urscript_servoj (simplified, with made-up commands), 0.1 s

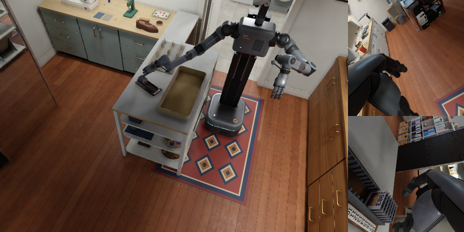R joints 9 38 25 64 -8 -48 2, 453 -793 115, -22 -55 -80, 86 -50 11, 35, tips 17 11 124, 27 81 125, 6 44 75, -13 40 66. L joints 45 60 -23 124 54 -96 52, 571 207 380, 0 0 -100, -100 0 0, 96, tips 17 13 122, 29 -106 123, 6 -107 125, -18 -107 121. Torso joints 734. Base. Camera 1910 -187 1583, -59 -13 -79, -29 96 6
right: servoj([0.1603, 0.6719, 0.4342, 1.1189, -0.1356, -0.8368, 0.0411])
right: rq_move(162)
right: set_thumb([0.017, 0.011, 0.124])
right: set_index([0.027, 0.081, 0.125])
right: set_middle([0.006, 0.044, 0.075])
right: set_ring([-0.013, 0.040, 0.066])
left: servoj([0.7778, 1.0511, -0.4059, 2.1586, 0.9472, -1.6816, 0.9155])
left: rq_move(0)
left: set_thumb([0.017, 0.013, 0.122])
left: set_index([0.029, -0.106, 0.123])
left: set_middle([0.006, -0.107, 0.125])
left: set_ring([-0.018, -0.107, 0.121])
set_torso([0.734])
set_base([0.000, 0.000, 0.0000])

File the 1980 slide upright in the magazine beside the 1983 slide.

right: servoj([0.0393, 0.6787, 0.5119, 1.3221, -0.0446, -0.9410, -0.0366])
right: set_index([0.026, 0.081, 0.125])
right: set_middle([0.006, 0.044, 0.074])
